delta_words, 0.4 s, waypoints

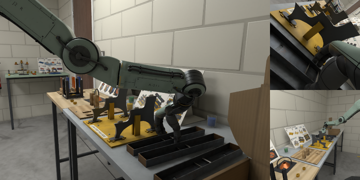R 137 315 726, 16 98 12, -52 -2 85, 63, tips 19 15 149, 31 97 150, 8 97 150, -13 48 79. Base. Camera 329, 0 18 98, 100 -1 0

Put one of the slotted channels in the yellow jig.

R right 0 tipaway 0 close 6t500505500i500496500m500497500r500501499 B500500500
